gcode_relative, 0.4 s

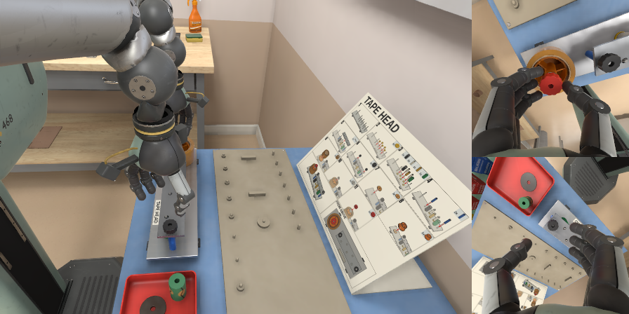R 416 -173 190, 1 0 -100, -70 71 0, 61, tips 0 -40 145, 23 39 146, 0 39 147, -23 39 146. L 418 150 110, 0 -1 -100, -40 -92 1, 39, tips 0 28 145, 23 -20 145, 0 -29 147, -23 -20 145. Base. Camera 476 -539 583, 14 77 -63, 99 -12 7

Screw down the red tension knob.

T1 G91 G1 X0.2 Y-0.3 Z-0.1
T2 G91 G1 X0.3 Y-0.4 Z-0.1 A0.1 B0.6 C51.1 S42.5
T2 M100 (thumb) 0.0 1.3 0.2
T2 M100 (index) 0.0 -4.1 0.7
T2 M100 (middle) 0.0 1.2 0.0
T2 M100 (ring) 0.0 -4.1 0.7
